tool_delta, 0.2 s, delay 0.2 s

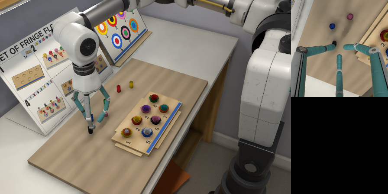R -164 679 659, 1 100 0, 88 -1 -47, 24, tips 0 -19 199, 15 9 199, -16 9 199. Base. Camera 756, 0 66 75, 100 0 0

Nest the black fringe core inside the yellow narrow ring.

R495484510501500500499t500500500i500500500m500500500 B500500500
